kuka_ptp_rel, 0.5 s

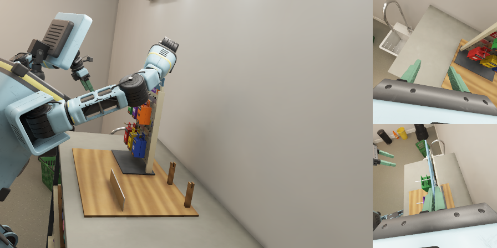R joints 149 29 -79 56 -57 85 -28, 623 -138 1276, 28 65 -71, 92 -39 0, 3. L joints 150 56 -85 117 -89 88 55, 508 236 1139, 56 -9 -82, -14 -99 0, 68. Torso joints 366. Base. Camera -458 -1465 1420, 70 69 -19, 71 -68 17

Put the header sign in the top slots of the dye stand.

R: PTP_REL {A1 0.35, A2 -0.46, A3 0.09, A4 -0.92, A5 0.05, A6 0.46, A7 -0.10}
R: GRIP(20.2)
